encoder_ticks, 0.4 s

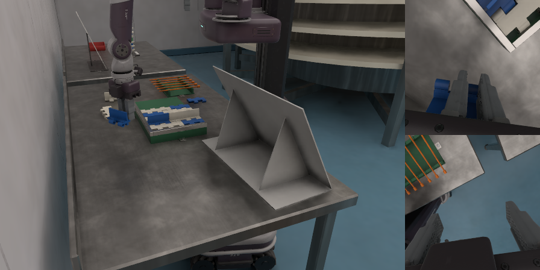R joints 70 14 17 107 0 43 -70, 185 -524 376, 0 0 -100, 0 -100 0, 94. L joints 20 68 0 104 0 9 33, 422 317 106, 0 0 -100, -79 61 0, 18. Torso joints 919. Base. Camera 254 1313 520, -7 -89 -44, -100 8 0
2841,2206,2237,3264,2047,2533,1256,94,2271,2817,2045,3229,2051,2149,2420,18,919,0,0,2048

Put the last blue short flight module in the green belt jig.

2841,2205,2237,3264,2048,2534,1255,94,2102,2780,2087,3319,2210,2058,2677,0,919,0,0,2048
